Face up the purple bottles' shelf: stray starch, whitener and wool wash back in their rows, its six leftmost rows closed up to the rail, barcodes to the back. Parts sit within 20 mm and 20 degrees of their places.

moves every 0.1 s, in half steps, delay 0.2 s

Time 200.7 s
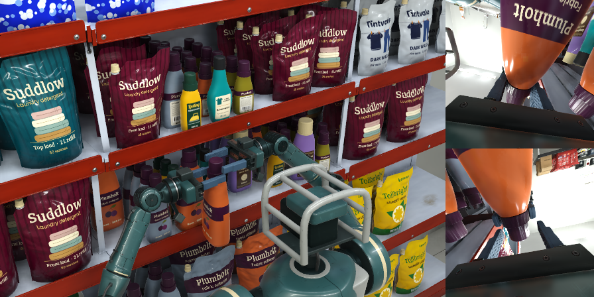C529 R493704605420499440560501420073e586757662 L498713609585495552448500586049e429771536

hold
R511502509 L489494491502498497500
R527502522499502497500 L471492482502496497500
R551506544499510497500 L448492469501486498500e492502441
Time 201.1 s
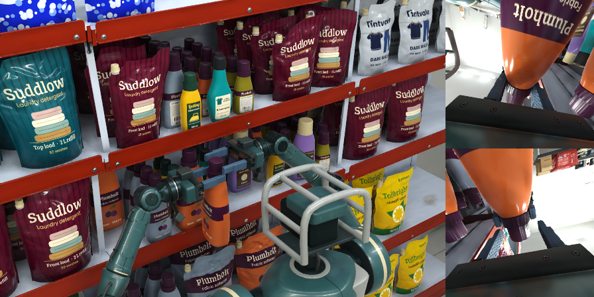C529 R494704606420499440560500420073e586757662 L498712609585494552448500585049e429772535

R568512563500520500491 L427492462502474501500e492498416
R579520580500534500500 L417494463502460501500e497494386
R579526592500546500500 L413494472501446498500
R575532596502558501500 L419494481501438498500
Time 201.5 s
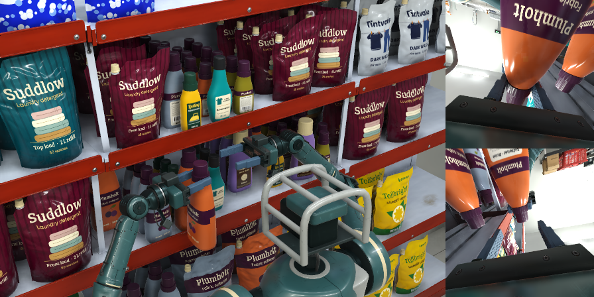C529 R507707619412500452548499412065e605761663 L483712602574494567433500574049e427771518

R569538595500564500500e643496456 L430496486500434500500
R566540596500566500500e631492445 L434496491500434500500
R566542596500568500500 L436494492501434498500
R566542596501568498500 L436496492501434498500
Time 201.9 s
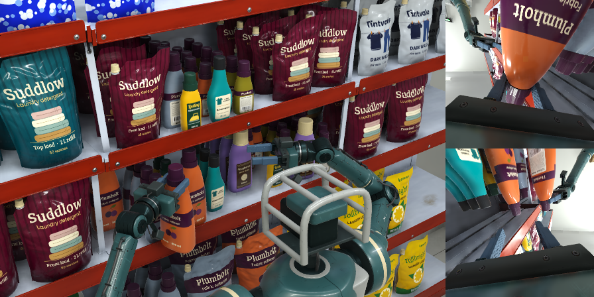C529 R522714639400499496504500400064e635761654 L467712599535495594406500535049e432765494

R567540594500568500500 L436496492501436498500
R567540594500568500500 L434496491501434498500
R567540594498568499500 L436494492501434498500
R563536588498562499500 L438494493501436498500
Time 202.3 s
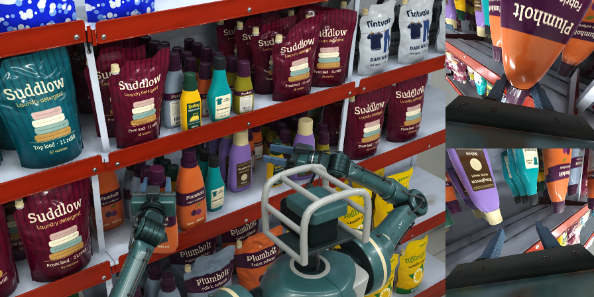C529 R536723659410500544456500410064e649763645 L453712597487495599401499487049e433762491

R558530578500556500500 L440496492501440498500
R547526560500546500500 L450496491501448498500
R537520545500536500500 L461494492501458498500
R526514532500524500500 L475494495500472500500
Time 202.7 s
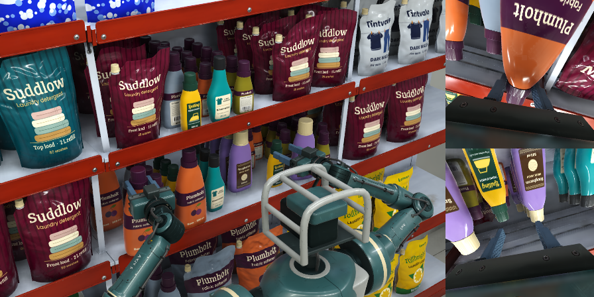C529 R548730676435500576424500435064e650764644 L441711595447494584415500447049e430759503

R516508520500516500500 L486496497500482500500
R507504508
L500498500
hold
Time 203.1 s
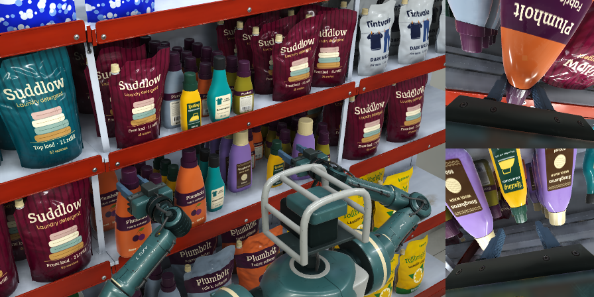C529 R552732681446500584416500446064e649764645 L437711594435494576424500435049e429757509

hold
hold
R496500507 L492498514e498500499
R489500517 L480502532501504503500
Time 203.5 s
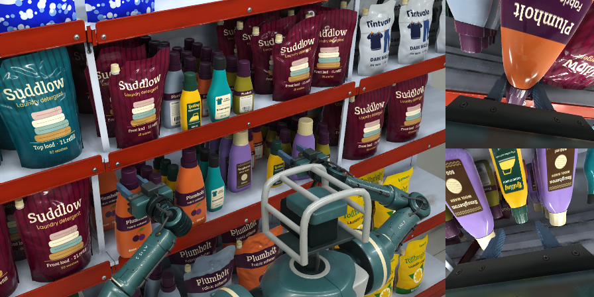C529 R552732681446500584416500446064e649764645 L437711594435495576424500435049e429757509

R479500530e478498515 L463502559
R472500537e473498519 L447504578500504500500
R472500539e473500519 L447504583
R475500537e474504518 L453506572
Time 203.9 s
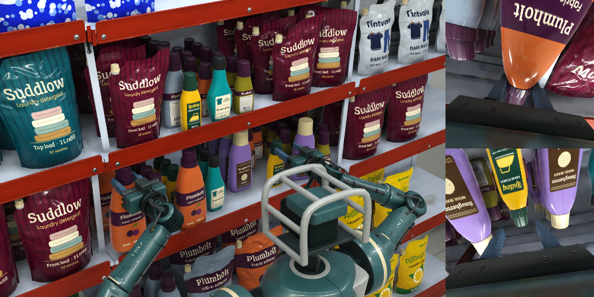C529 R547732686446500584416500446064e645765648 L429712606437494577423500437049e428758513

R482498529e479502513 L464512553
R486498522500500500500e485500510 L475520537
R491498513 L489520519
R495500509 L498514508
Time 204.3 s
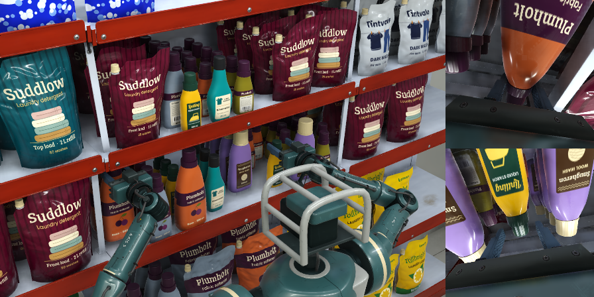C529 R543732693446500584416500446064e641765651 L420716619437494577422500437049e428761519

L502504501
hold
R500500500
R500500500500500500460 L502502501500500500518
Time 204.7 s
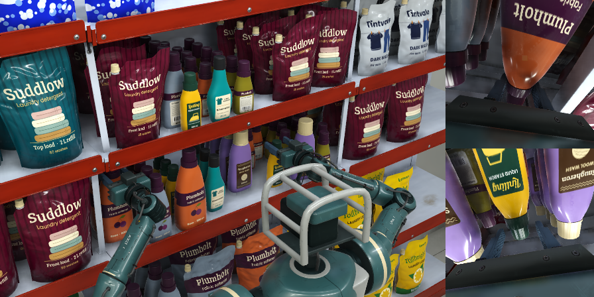C529 R542732694446500584416500446064e640765652 L420718620437494578422500437049e427762519

R500500500500500500460
R502500501500500500460 L500504500
R500500500500500500460
R500500500500500500460
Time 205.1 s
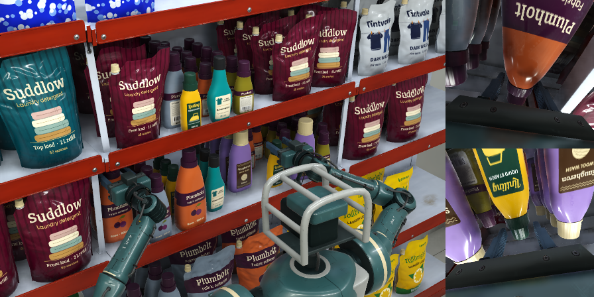C529 R542732694446500584416500446046e640765652 L420718620437494578422500437067e427762519

R500498500500500500463
hold
hold
hold
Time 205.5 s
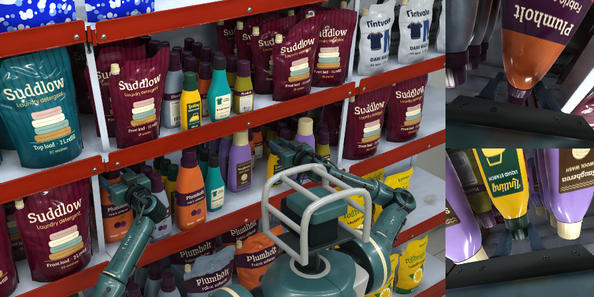C529 R542732694446500584416500446031e640765652 L420718619437494578422500437067e427762519

hold
hold
hold
hold
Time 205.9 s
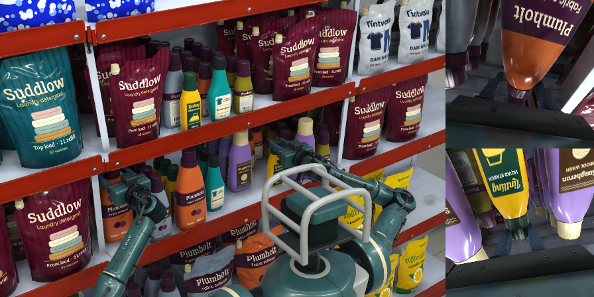C529 R542732694446500584416500446031e640765652 L420718620437494578422500437067e427762519

hold
R497486494 L510498485
R494476483 L523498467
R482470458 L542498436
R469470432 L560498417
R458476411499498502500 L570498420
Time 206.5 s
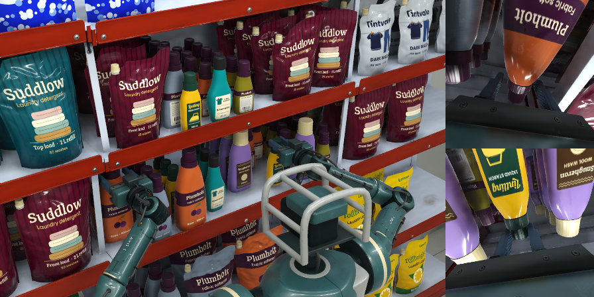C529 R541729692446501584416500446031e636763654 L423718615437494577422500437067e428762514

R451486399e420464529 L572498439500502500500e505484478
R449494394500498500500e409456525 L580498476e500474521
R448496391502498501500e396452518 L587498507498502499500e498462570
R448500396e389450510 L601500540498504499500e502454616
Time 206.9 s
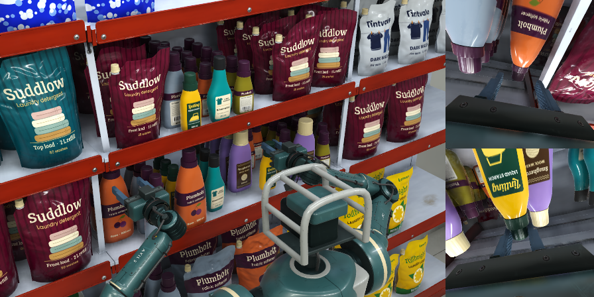C529 R532725673445501583417500445031e619756660 L438717600438493578422500437067e429758510

R451500402500498500500e389448498 L610500561500504500500e516446641
R461498414e414440487 L614500570500506500500e533442646
R468498430500498500500e444434478 L614498570e547442638
R478498453e469448481 L601498561499504502500
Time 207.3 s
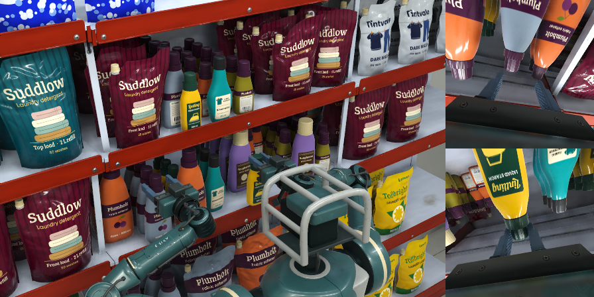C529 R521725651444500583417500444031e597744660 L460717609440494580420500440067e432748538

R488500473e485468485 L583500548499504502500e550454578
R493500487e495484493 L557500534500504500500e537458536
L535500519e524464511
L514500508e510478499
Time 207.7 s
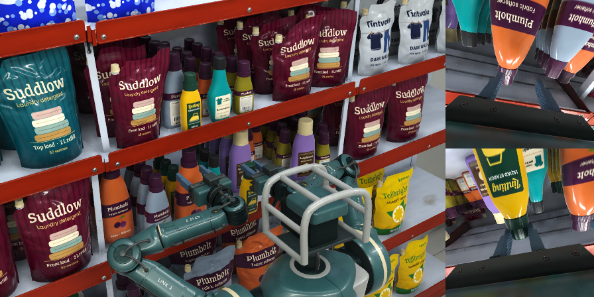C529 R518725642443500582418500443031e592736656 L480717621442494581419500442067e442737555

hold
L500500500
L500500500
hold
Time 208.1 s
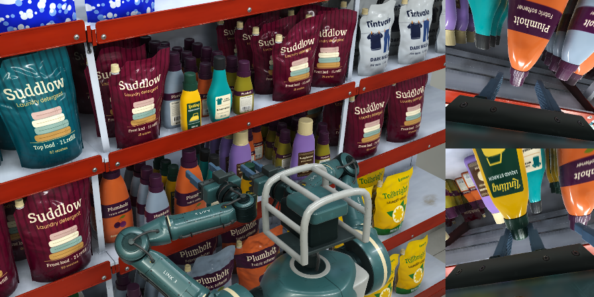C529 R517725641443500582418500443031e592736656 L483717622443494582418500443067e444734555

hold
hold
L498500499
hold
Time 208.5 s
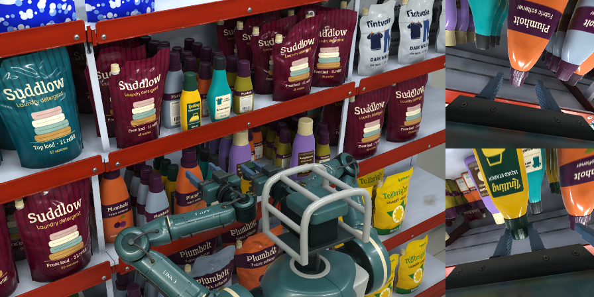C529 R517725641443500582418500443031e592736656 L483717622443494582418500443067e444734555

hold
hold
L493500512
L484500525
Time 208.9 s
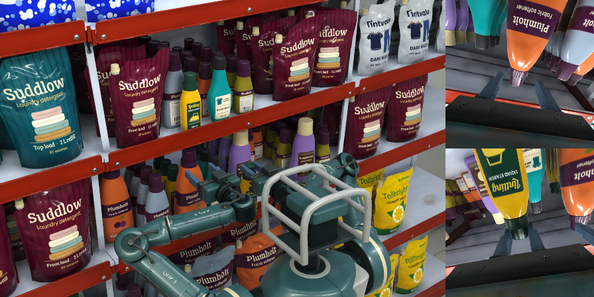C529 R517725641443500582418500443031e592736656 L483717622443494582418500443067e443735555

L474500538499500497500
L468498546
L470498543
L474500534
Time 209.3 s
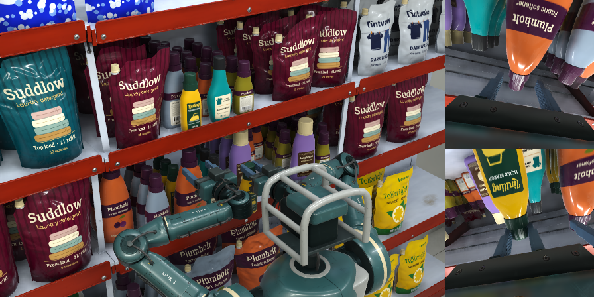C529 R517725641443500582418500443031e592736656 L479717628443495582418501443067e442738555

L485500524
L491500513
L497500505e498496495
hold
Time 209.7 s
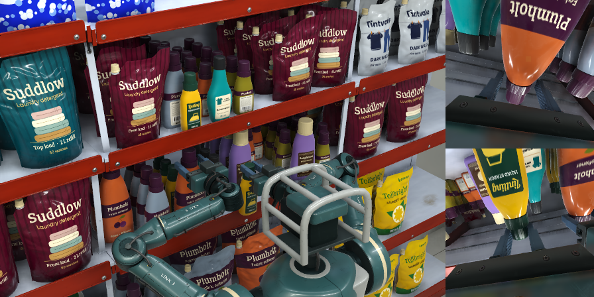C529 R517725641443500582418500443031e592736656 L474717635443495582418501443067e441740556

hold
L500500500500502500460
L500500500500500500460
L500500500500500500460
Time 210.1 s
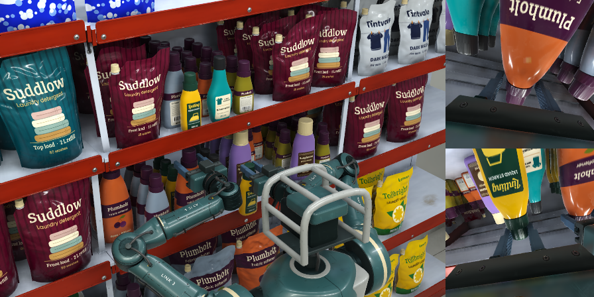C529 R517725641443500582418500443031e592736656 L474717636443495582418500443065e441739555

L500500500500500500460
L498500499500500500490
L498500499500500500490
L498500499500500500490
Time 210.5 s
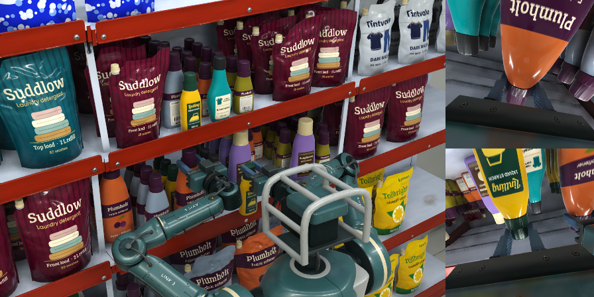C529 R517725641443500582418500443031e592736656 L474717636443495582418500443049e441739555

hold
hold
hold
hold
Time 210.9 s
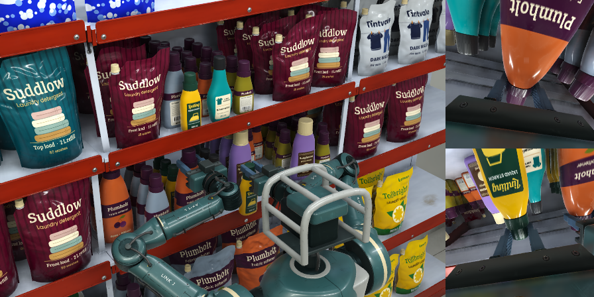C529 R517725641443500582418500443031e592736656 L474717636443495582418500443049e441739555

hold
R498498499 L498486499
Re506490497 L501472498
R498498499 L507464492
